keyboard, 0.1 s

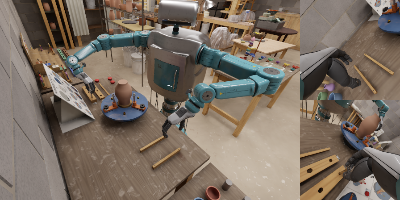R -404 621 896, 0 100 0, 83 0 -55, 19, tips 15 30 124, 24 63 125, 7 65 125. L 125 534 465, -1 100 1, 90 0 44, 64, tips 15 -7 124, 24 -86 126, 6 -86 126. Base. Camera 706, 2 61 79, 100 -3 0

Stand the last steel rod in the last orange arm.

R> f2 x8 thumb 0 1 0 index 0 -1 0 middle 0 -1 0 L> x1
